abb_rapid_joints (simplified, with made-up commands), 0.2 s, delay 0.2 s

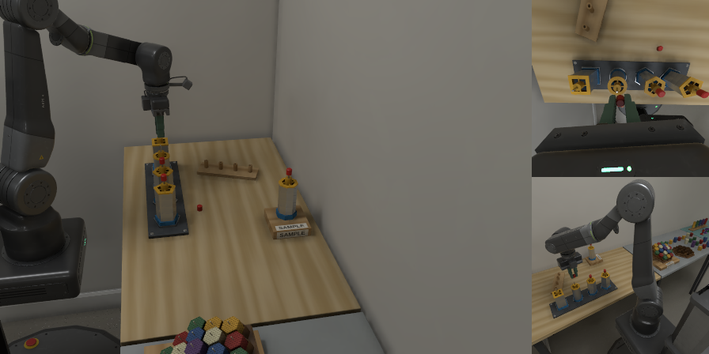R joints -45 20 92 0 68 38, 401 246 1003, 0 -1 -100, 12 -99 1, 15. Torso joints 410. Base. Camera 391 -1177 1672, 20 84 -50, 98 -21 4
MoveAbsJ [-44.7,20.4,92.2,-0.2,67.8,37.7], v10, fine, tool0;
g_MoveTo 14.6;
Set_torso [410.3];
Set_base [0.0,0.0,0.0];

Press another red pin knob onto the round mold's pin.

MoveAbsJ [-45.4,21.5,92.6,0.0,66.1,38.3], v30, fine, tool0;
g_MoveTo 0.0;
